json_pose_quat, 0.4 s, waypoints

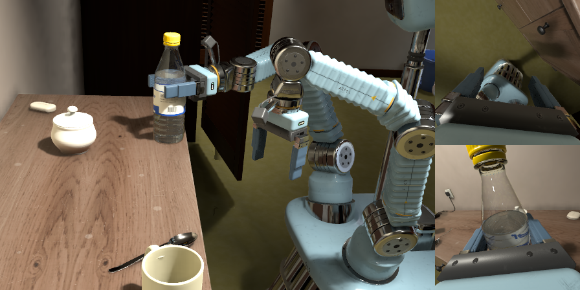R 639 81 1007, 93 38 -1, 38 -93 0, 72. L 415 289 913, 0 0 -100, 53 -85 0, 94. Camera 731 1200 1398, -18 -88 -43, -98 17 7
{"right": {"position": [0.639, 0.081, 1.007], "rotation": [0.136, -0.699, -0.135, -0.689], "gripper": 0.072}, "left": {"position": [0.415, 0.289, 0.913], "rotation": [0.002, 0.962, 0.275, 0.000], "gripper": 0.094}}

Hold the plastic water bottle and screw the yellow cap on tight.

{"right": {"position": [0.639, 0.081, 1.006], "gripper": 0.091}, "left": {"position": [0.414, 0.289, 0.913], "rotation": [0.002, 0.961, 0.275, 0.001]}}
